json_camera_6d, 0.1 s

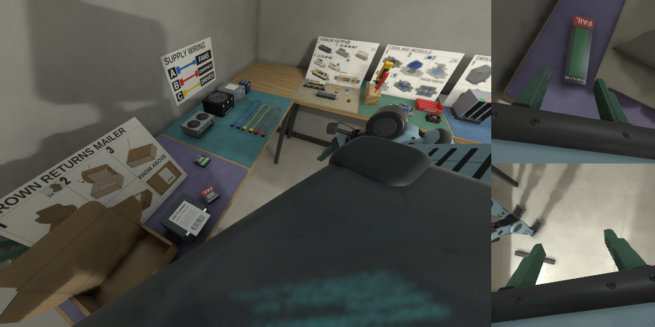R 260 17 546, -35 55 76, 13 -78 62, 83. L -679 243 490, 16 -3 99, 97 16 -16, 60. Base. Head -33 50. Camera 604, 0 -64 -76
{"right": {"position": [0.260, 0.017, 0.546], "rotation": [-0.929, -0.315, -0.196, 0.133, -0.777, 0.616], "gripper": 0.083}, "left": {"position": [-0.679, 0.243, 0.490], "rotation": [0.156, -0.986, -0.055, 0.974, 0.163, -0.157], "gripper": 0.060}, "base": [0.000, 0.000, 0.000], "head": [-0.577, 0.871]}

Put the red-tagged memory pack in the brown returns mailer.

{"right": {"position": [0.260, 0.017, 0.546], "rotation": [-0.929, -0.315, -0.196, 0.133, -0.777, 0.616], "gripper": 0.083}, "left": {"position": [-0.678, 0.243, 0.492], "rotation": [0.159, -0.986, -0.041, 0.974, 0.163, -0.155], "gripper": 0.060}, "base": [0.000, 0.000, 0.000], "head": [-0.577, 0.871]}
